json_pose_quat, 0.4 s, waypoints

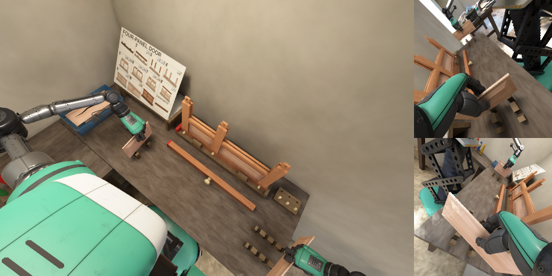R 335 -498 157, 0 0 -100, 2 100 0, 7, tips 18 38 124, 21 63 125, 2 58 123, -10 40 66, -21 39 60. L 346 338 158, -1 0 -100, 1 100 0, 9, tips 16 -35 125, 21 -60 125, 4 -58 124, -10 -40 61, -21 -40 55. Base. Camera 139 -117 964, 45 21 -87, 59 -80 12
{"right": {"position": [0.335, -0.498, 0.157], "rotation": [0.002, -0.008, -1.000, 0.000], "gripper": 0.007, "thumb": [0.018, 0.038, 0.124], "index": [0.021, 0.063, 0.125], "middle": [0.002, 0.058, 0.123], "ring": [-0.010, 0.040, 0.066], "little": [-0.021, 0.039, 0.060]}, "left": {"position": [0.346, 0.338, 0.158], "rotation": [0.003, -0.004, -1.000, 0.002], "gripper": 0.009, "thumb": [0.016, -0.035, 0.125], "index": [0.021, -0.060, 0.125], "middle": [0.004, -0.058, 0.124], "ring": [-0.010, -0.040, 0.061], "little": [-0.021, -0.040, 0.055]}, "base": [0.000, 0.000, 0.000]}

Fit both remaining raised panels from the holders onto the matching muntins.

{"right": {"position": [0.401, -0.409, 0.248], "rotation": [0.003, -0.195, -0.981, 0.010], "gripper": 0.000, "thumb": [0.020, 0.064, 0.113], "index": [0.020, 0.051, 0.121], "middle": [0.004, 0.048, 0.118], "little": [-0.021, 0.039, 0.059]}, "left": {"position": [0.402, 0.313, 0.248], "rotation": [0.017, 0.213, -0.976, -0.028], "gripper": 0.000, "thumb": [0.017, -0.050, 0.120], "index": [0.021, -0.052, 0.122], "middle": [0.005, -0.052, 0.121], "little": [-0.020, -0.041, 0.055]}}
